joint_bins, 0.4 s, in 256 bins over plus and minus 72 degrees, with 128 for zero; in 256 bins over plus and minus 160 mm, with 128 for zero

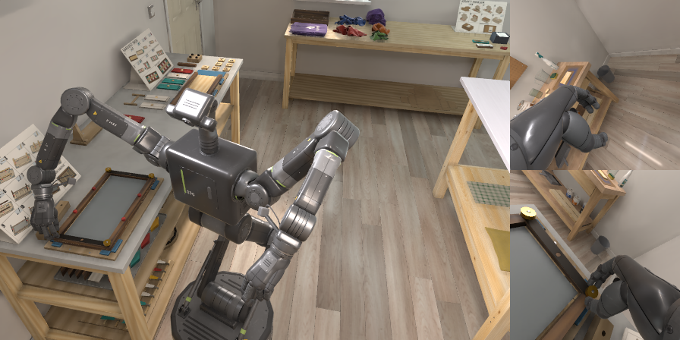R joints -24 133 -27 102 27 33 68, 388 -450 59, 0 1 -100, 77 64 0, 20, tips 15 27 124, 24 60 126, 6 64 125, -10 41 66, -21 39 60. L joints 21 147 -27 120 -20 37 146, 331 394 271, 0 0 -100, -95 30 0, 46, tips 15 -16 124, 24 -77 125, 6 -77 125, -10 -40 66, -22 -39 60. Torso joints 296. Base. Camera 833 674 1119, -68 -40 -62, -52 85 1

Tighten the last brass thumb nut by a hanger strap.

140 126 125 146 147 90 140 1 131 145 121 127 119 125 127 119 125 128 128 125 129 128 125 128 128 128 128 128 128 128 122 128 128 128 128 128 128 128 128 128 128 128 128 128 128 128 128 128 128 128
